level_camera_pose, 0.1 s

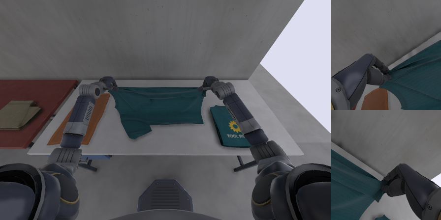R 264 493 581, 0 91 42, 0 -42 91, 0, tips 17 38 124, 22 53 127, 2 49 125, -12 47 122, -27 87 110. L -340 493 581, 0 90 43, 0 43 -90, 1, tips 16 -37 125, 21 -53 127, 7 -52 126, -13 -49 122, -28 -49 109. Base. Head 0 52. Camera 1536, 0 79 62, 100 0 0
R566623395500591542500458591000t500500500i500500500m500500500r500500500l500500500 L415623395500590543500543410001t500500500i500500500m500500500r500500500l500500500 B500500500 E500500

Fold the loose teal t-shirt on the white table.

Rt504541477i496472486m503488493l500501499 L415623395500590543500543410000t505454474i497526487m498514492r500501500l500499500 E499500
